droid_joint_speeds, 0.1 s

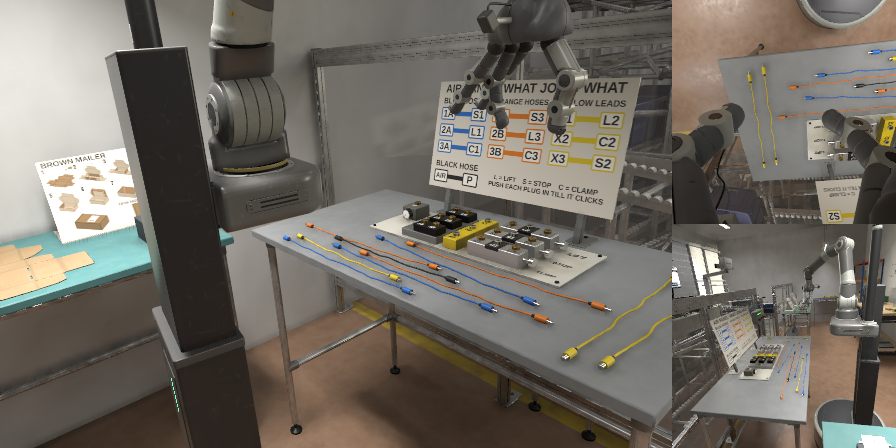R joints 88 12 48 106 -32 77 -149, 387 -339 413, 0 0 -100, 0 100 0, 78, tips 0 -52 176, 30 125 157, 0 49 178, -30 125 157. Torso joints 910. Base. Camera -221 -857 521, 43 84 -32, 87 -48 -8

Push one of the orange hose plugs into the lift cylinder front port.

[0.00, 0.01, 0.00, -0.01, 0.00, 0.00, 0.00, 0.49, 0.000, 0.000, 0.000, 0.000, 0.000, 0.000, 0.000, 0.000, 0.000, 0.000, 0.000, 0.000, 0.000, 0.000, 0.000, 0.37]
